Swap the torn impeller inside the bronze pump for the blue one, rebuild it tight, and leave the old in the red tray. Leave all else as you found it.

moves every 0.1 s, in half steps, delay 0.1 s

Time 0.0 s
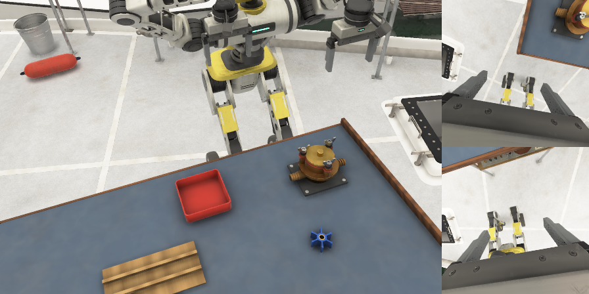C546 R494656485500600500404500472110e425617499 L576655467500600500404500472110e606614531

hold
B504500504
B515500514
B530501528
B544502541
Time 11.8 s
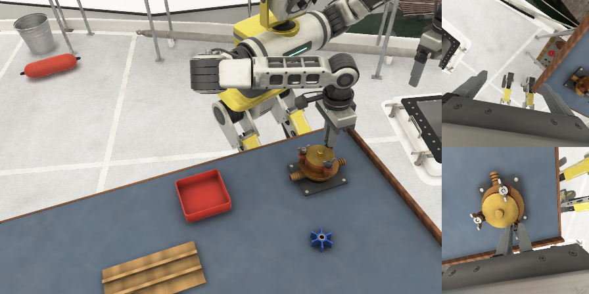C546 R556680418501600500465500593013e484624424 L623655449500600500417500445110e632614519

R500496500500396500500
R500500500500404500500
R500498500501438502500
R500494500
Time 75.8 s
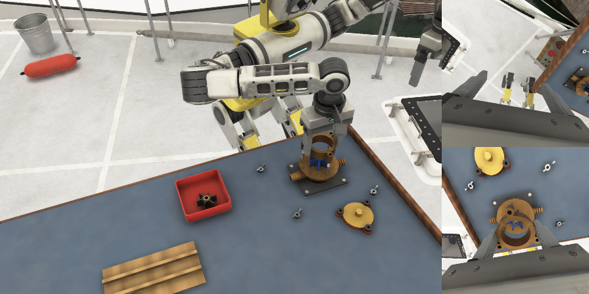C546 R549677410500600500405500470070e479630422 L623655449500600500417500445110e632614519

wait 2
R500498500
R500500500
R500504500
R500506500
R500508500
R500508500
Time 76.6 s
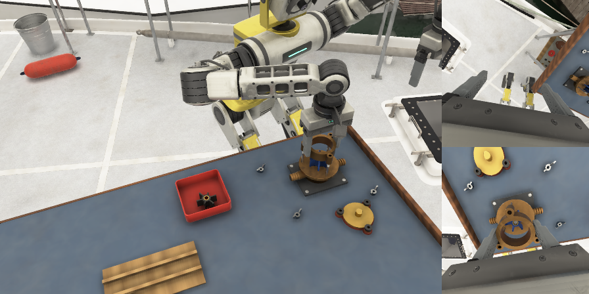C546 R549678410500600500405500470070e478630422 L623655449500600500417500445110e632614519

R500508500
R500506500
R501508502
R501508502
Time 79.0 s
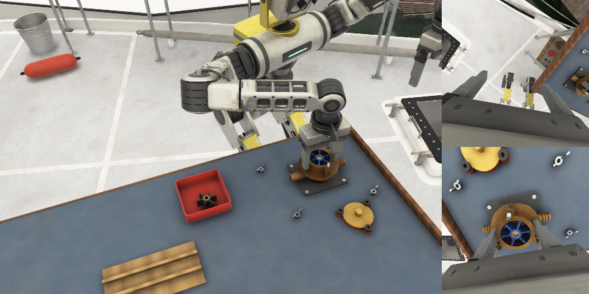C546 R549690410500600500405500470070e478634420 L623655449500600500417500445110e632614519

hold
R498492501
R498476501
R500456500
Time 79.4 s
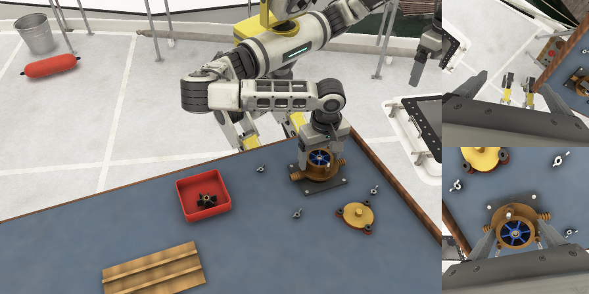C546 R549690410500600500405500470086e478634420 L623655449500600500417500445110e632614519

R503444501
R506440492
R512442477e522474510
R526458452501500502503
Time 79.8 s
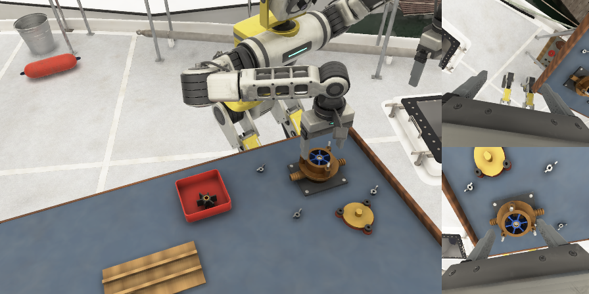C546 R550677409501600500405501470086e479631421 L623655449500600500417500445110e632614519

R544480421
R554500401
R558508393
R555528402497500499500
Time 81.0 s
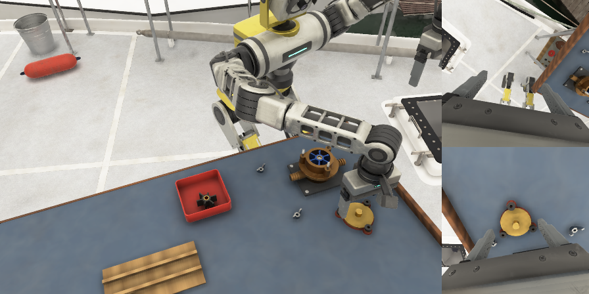C546 R568694376500600500405500470089e509642417 L623655449500600500417500445110e632614519

hold
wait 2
R497506499
R497516499
R499534498
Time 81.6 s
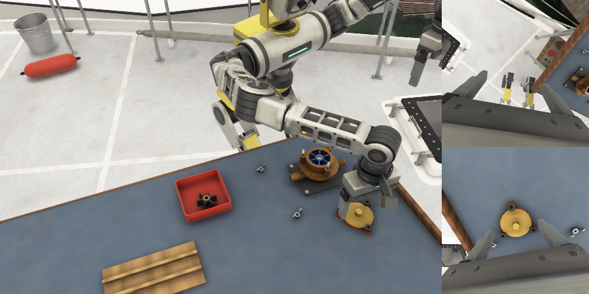C546 R568695375500600500405500470089e509642417 L623655449500600500417500445110e632614519

R500544500
R500536500
R500518500
R500508500
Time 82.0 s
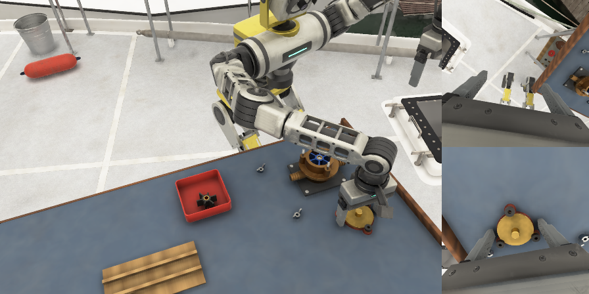C546 R568702375500600500405500470089e508645416 L623655449500600500417500445110e632614519

hold
hold
R500500500500500500497
hold
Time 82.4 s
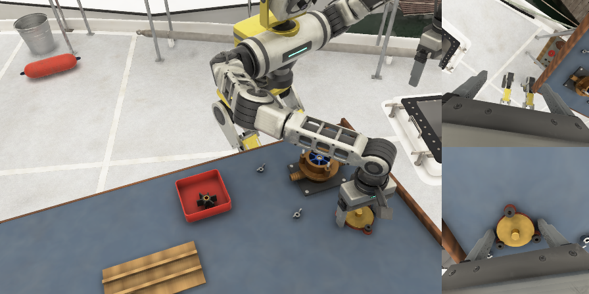C546 R568703375500600500405500470089e508646415 L623655449500600500417500445110e632614519

R500500500500500500497
hold
R500500500500500500497
hold
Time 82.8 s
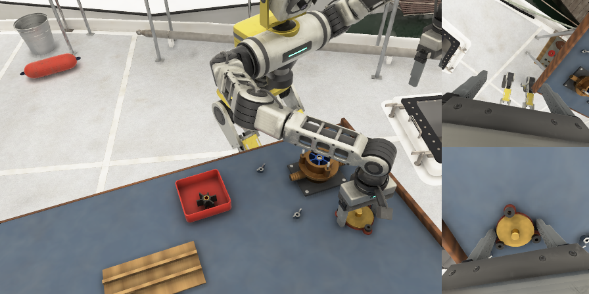C546 R568703375500600500405500470080e508646415 L623655449500600500417500445110e632614519

R501500502500500500497
hold
R500500500500500500497
hold
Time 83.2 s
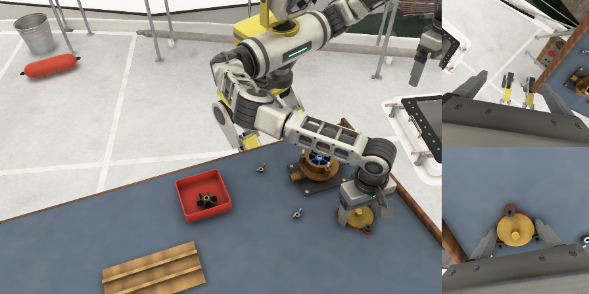C546 R568703375500600500405500470076e508645415 L623655449500600500417500445110e632614519

hold
hold
R500490500500500500493
R500480500
R500468500
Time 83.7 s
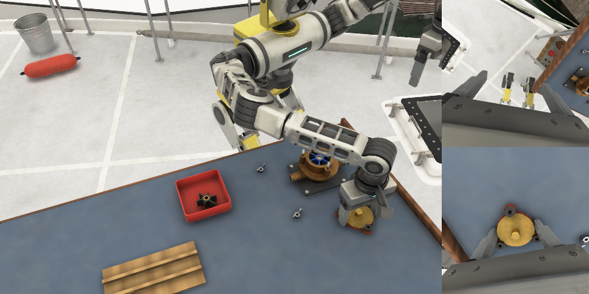C546 R568702375500600500405500470075e508645415 L623655449500600500417500445110e632614519

R500460500
R500448500
R501440502
R498430507
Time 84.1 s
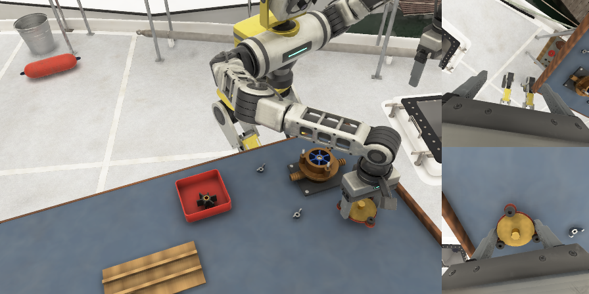C546 R568694375500600500405500470075e508642417 L623655449500600500417500445110e632614519

R494426513
R488432523
R483444533
R475458546
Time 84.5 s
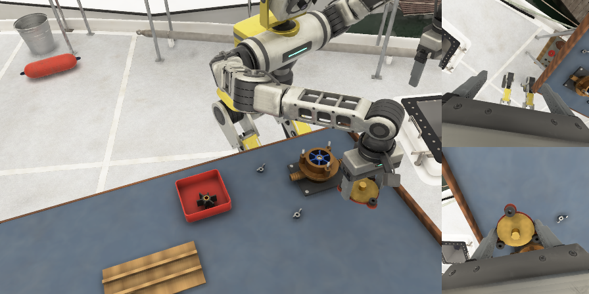C546 R566678379500600500405500470075e508636419 L623655449500600500417500445110e632614519

R469470559e441468506
R460484572
R455492582
R455496582
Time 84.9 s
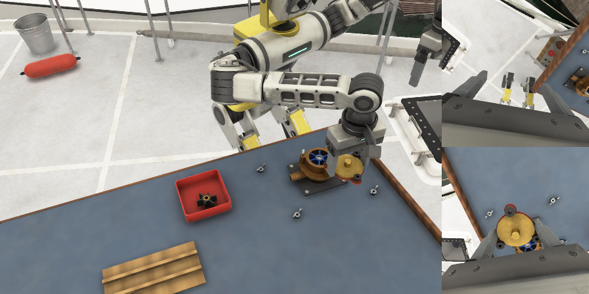C546 R560673390500600499405500470075e495630420 L623655449500600500417500445110e632614519

R461498574
R469500559
R476502543e469494508
R485506530
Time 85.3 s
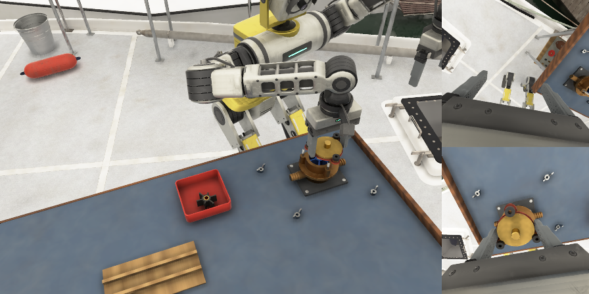C546 R552673405500600499405500470075e482629422 L623655449500600500417500445110e632614519

R491514518
R496522508
R498524501
R500514500
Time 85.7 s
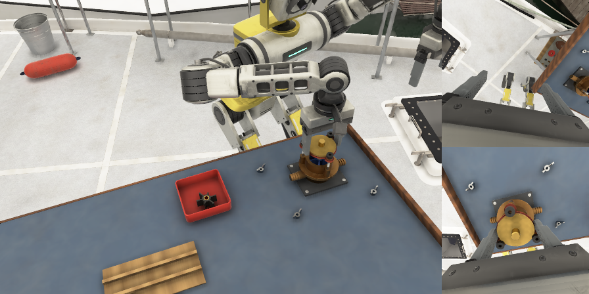C546 R549677410500600500405500470075e479629422 L623655449500600500417500445110e632614519

hold
hold
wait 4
R500500500
R500502500
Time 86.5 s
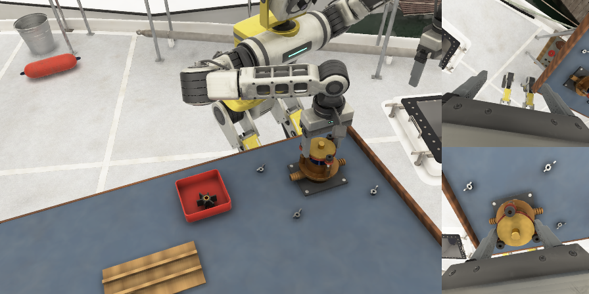C546 R549678410500600500405500470075e478630422 L623655449500600500417500445110e632614519

R500504500
R499506498
R499508498
R500510500
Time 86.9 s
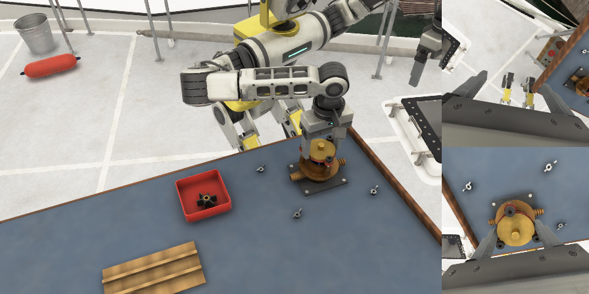C546 R549679410500600500405500470075e478630421 L623655449500600500417500445110e632614519

R500510500
R500510500
R500508500
R500508500
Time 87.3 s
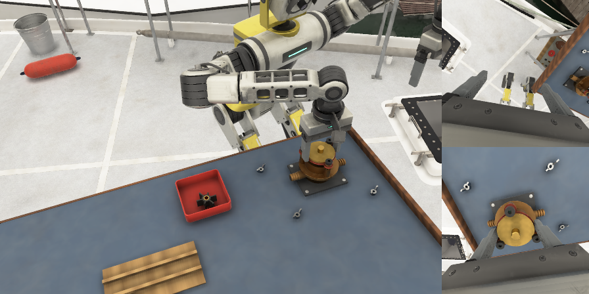C546 R549682410500600500405500470075e478631421 L623655449500600500417500445110e632614519

R500510500
R500510500
R500498500
hold
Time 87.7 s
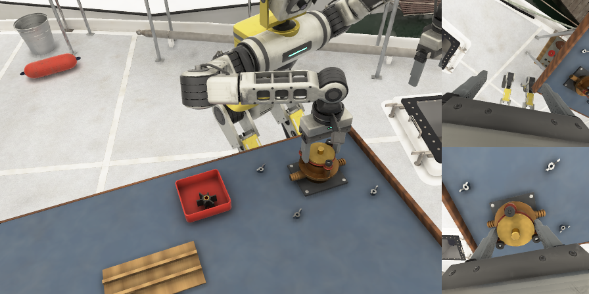C546 R549683410500600499405500470075e478632421 L623655449500600500417500445110e632614519

hold
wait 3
R499500503
hold
R500502500
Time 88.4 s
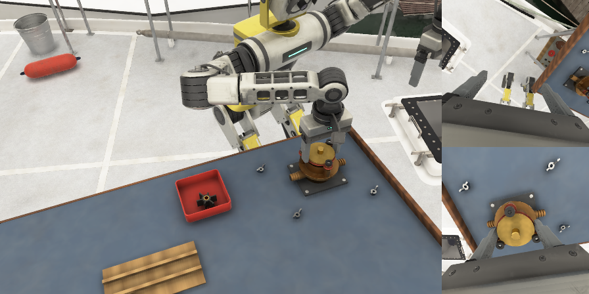C546 R549683410500600500405500470075e478632421 L623655449500600500417500445110e632614519

R502502499
hold
R501502502
hold
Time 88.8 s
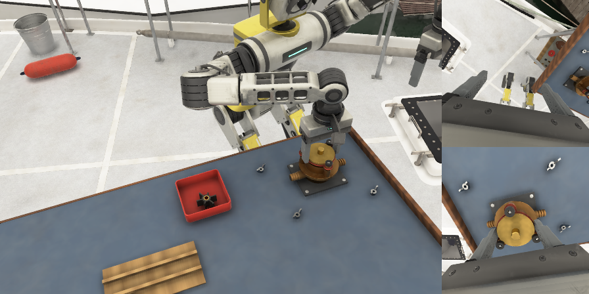C546 R549683410500600500405500470075e478632420 L623655449500600500417500445110e632614519

R498496501
hold
R497498499
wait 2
R499498498
hold
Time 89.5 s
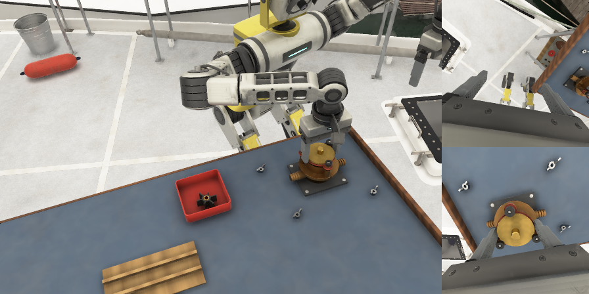C546 R549683410500600500405500470075e478632421 L623655449500600500417500445110e632614519

R502500499
hold
R501498502
R498498501
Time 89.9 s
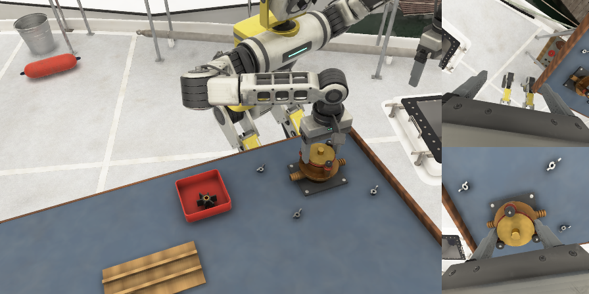C546 R550683410500600500405500470075e478632420 L623655449500600500417500445110e632614519

R498498501
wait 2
R500500500
R500504500
R500508500
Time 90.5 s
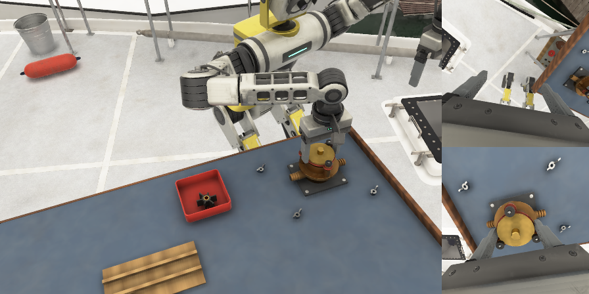C546 R549683410500600500405500470075e478632420 L623655449500600500417500445110e632614519

R500510500
R500506500
R500502500
hold
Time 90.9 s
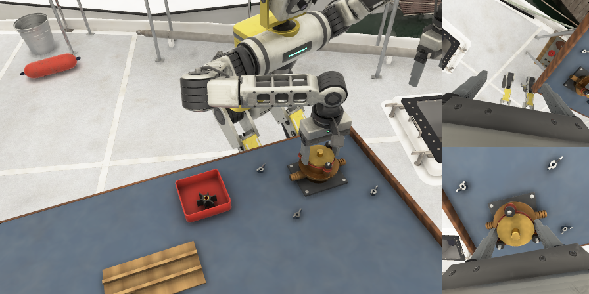C546 R549685410500600500405500470075e478633420 L623655449500600500417500445110e632614519

hold
R500502500500500500513
hold
hold
hold
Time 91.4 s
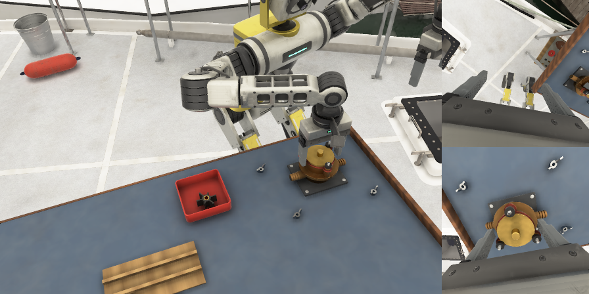C546 R549685410500600500405500470088e478633420 L623655449500600500417500445110e632614519

R500496500
R500488500
R501474502
R501462502
R507456496500510500500
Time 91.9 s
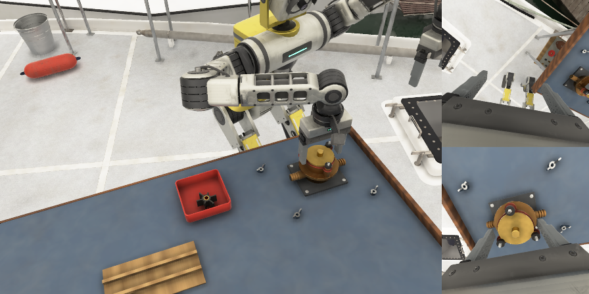C546 R549684410500600500405500470088e478632420 L623655449500600500417500445110e632614519

R522454489500530500500
R548464474500548500493e557470509
R579482460500558500500
R597500450500564500493
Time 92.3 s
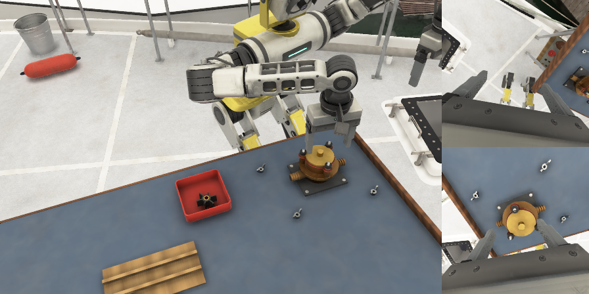C546 R554674407500600500401500490081e484628422 L623655449500600500417500445110e632614519

R602516446500568500500
R591538450498570501493
R574568461498568501500
R548584474499562498493
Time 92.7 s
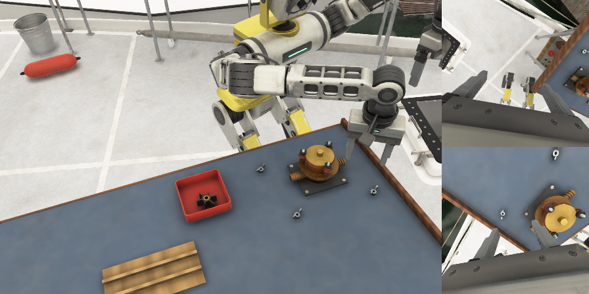C546 R573675398500600500405500532067e508629423 L623655449500600500417500445110e632614519

R523580486499554498500e521526493
R504564494498540501493
R500544500
R500526500499504498493
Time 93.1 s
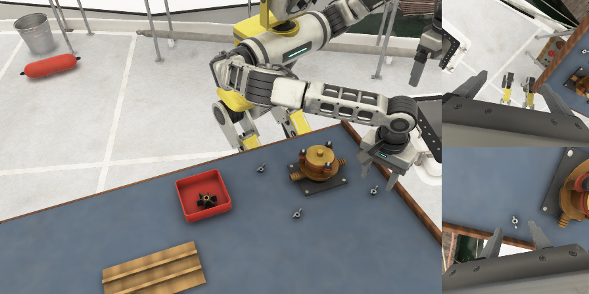C546 R581692393499600500429500571053e515635422 L623655449500600500417500445110e632614519

R500510500
R500502500500500500493
hold
R500500500500500500493
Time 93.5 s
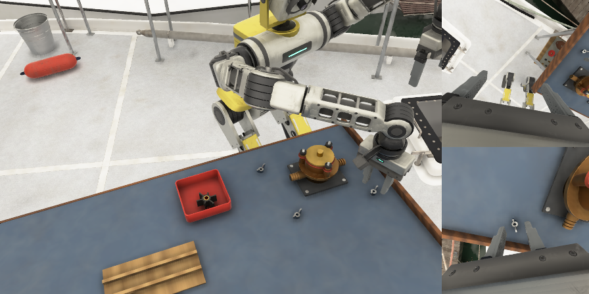C546 R581695393500600500431500572039e515636421 L623655449500600500417500445110e632614519

hold
R500500500500500500496
hold
hold
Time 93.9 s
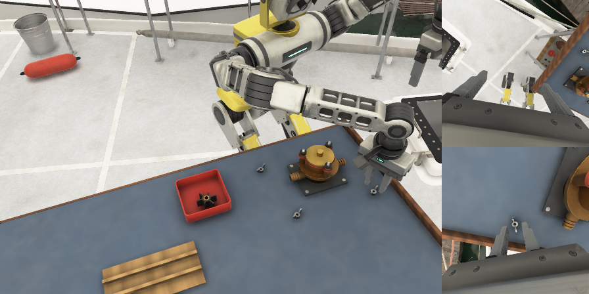C546 R581695393500600500431500572028e515636421 L623655449500600500417500445110e632614519

R500508500
R500516500500498500500
R500524500
R502530499
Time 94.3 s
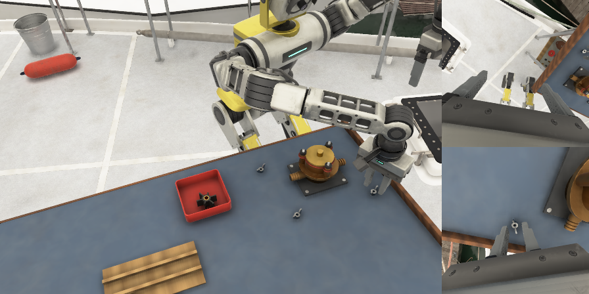C546 R581697393500600500431500572028e515637421 L623655449500600500417500445110e632614519

R502526499
R500516500
hold
hold
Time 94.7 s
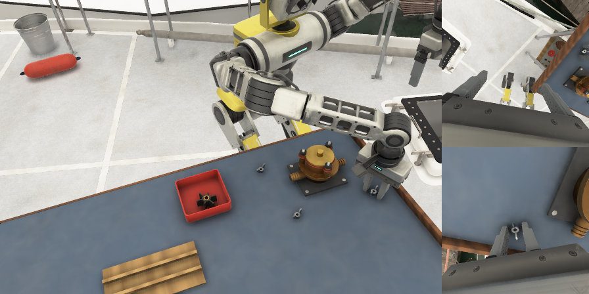C546 R582702393500600500430500572028e515639420 L623655449500600500417500445110e632614519

R500500500500500500472
hold
hold
hold
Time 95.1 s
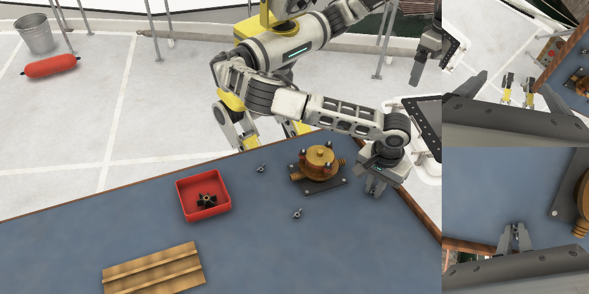C546 R581702393500600500430500572013e515639420 L623655449500600500417500445110e632614519

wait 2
R500492500
R500484500
R500470500
R500460500
R500444500
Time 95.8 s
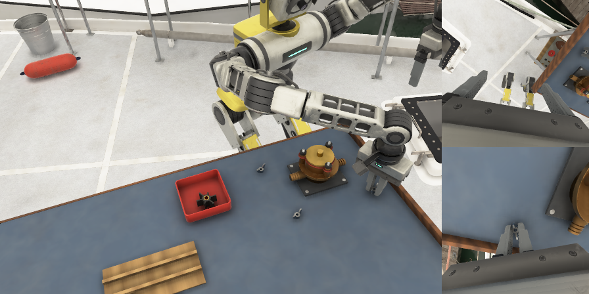C546 R581699393500600500430500572013e515638420 L623655449500600500417500445110e632614519

R497432503
R486416515
R471406528e470448518
R449424550e437444514
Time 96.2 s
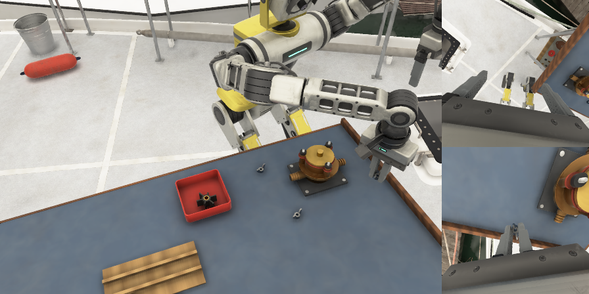C546 R580685394500600500430500572013e514632422 L623655449500600500417500445110e632614519

R430454569e413454509
R420480578e401468507
R420494578e406480507
R433504566503498501500e424490506
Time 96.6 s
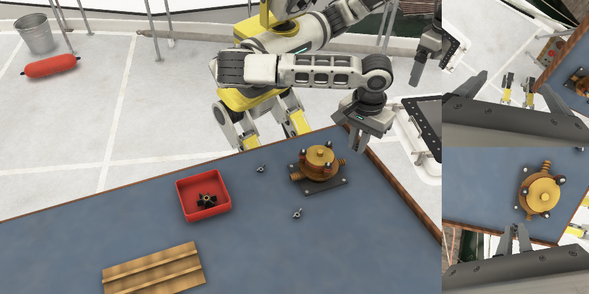C546 R567673407500600499430501572013e497622425 L623655449500600500417500445110e632614519

R451512550
R473522528
R492524509
R500516500
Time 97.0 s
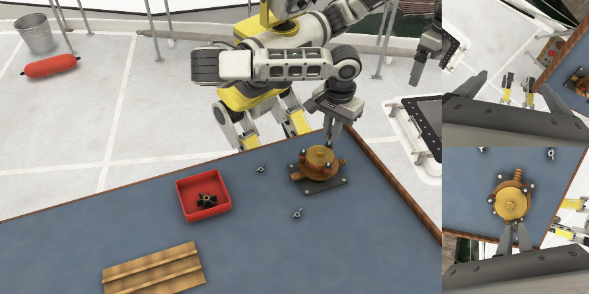C546 R556675418500600500430500571013e485621426 L623655449500600500417500445110e632614519

hold
R500502500
hold
hold
hold
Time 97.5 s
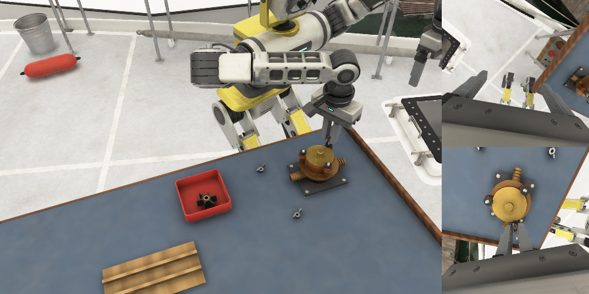C546 R556677418500600500430500571013e485622425 L623655449500600500417500445110e632614519

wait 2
R500506500
R500512500
R500514500
R500512500500506500500
R500508500500540500500
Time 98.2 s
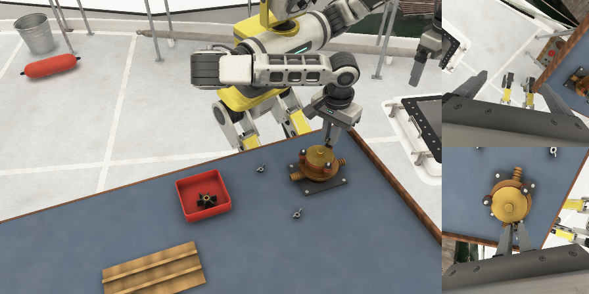C546 R556679418500600500430500571013e485623425 L623655449500600500417500445110e632614519

R498504501500574500500e501482515
R498504501500592500500
R498504501500596500500
R498504501500596500500
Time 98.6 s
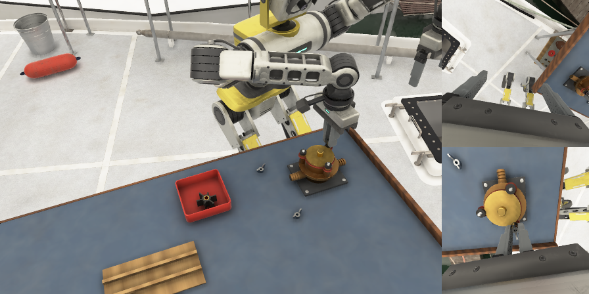C546 R556680418500600500459500591013e485620427 L623655449500600500417500445110e632614519

R498504501500590500500e502490506
R498504501500556500500
R498504501500522500500
hold
